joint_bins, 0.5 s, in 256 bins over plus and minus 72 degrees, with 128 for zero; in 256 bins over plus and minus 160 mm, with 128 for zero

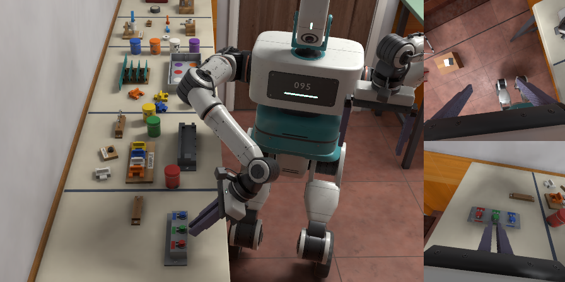R joints 107 9 -120 71 -95 97 131, 579 -212 42, 18 -62 -76, -96 -27 0, 12. L joints 149 35 -118 93 136 -98 50, 397 190 264, 0 0 -100, 0 -100 0, 128. Torso joints 220. Base. Camera 1429 26 1008, -77 -18 -61, -24 97 2

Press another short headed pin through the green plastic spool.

128 129 128 128 128 128 128 0 128 128 128 128 128 128 128 255 128 128 128 128
